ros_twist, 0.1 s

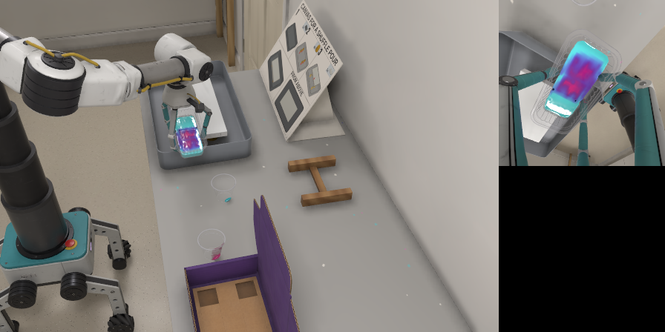R 519 -179 119, -1 13 -99, -100 -8 0, 75, tips 0 -55 200, 31 23 200, -31 23 199. Base. Camera 491 -1323 1044, 14 73 -67, 98 -19 0

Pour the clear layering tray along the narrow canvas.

twist: {linear: {x: 0.044, y: 0.234, z: 0.004}, angular: {x: 0.20, y: 0.02, z: -0.02}}
gripper: {position: 0.060}
thumb: {thumb_x: 0.000, thumb_y: 0.000, thumb_z: 0.000}
index: {index_x: 0.000, index_y: 0.000, index_z: 0.000}
middle: {middle_x: 0.000, middle_y: 0.000, middle_z: 0.000}
cmd_vel: {linear: {x: 0.000, y: 0.000}, angular: {z: 0.00}}
